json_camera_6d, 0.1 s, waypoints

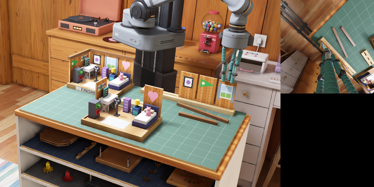R 363 -61 1571, -7 92 38, -43 32 -85, 26. Base. Camera 681, 7 -92 -38
{"arm": {"position": [0.363, -0.061, 1.571], "rotation": [0.902, 0.220, -0.371, -0.426, 0.319, -0.847], "gripper": 0.026}, "base": [0.000, 0.000, 0.000]}

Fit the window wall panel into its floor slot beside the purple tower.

{"arm": {"position": [0.362, -0.045, 1.578], "rotation": [0.898, 0.225, -0.378, -0.434, 0.320, -0.842], "gripper": 0.026}, "base": [0.000, 0.000, 0.000]}
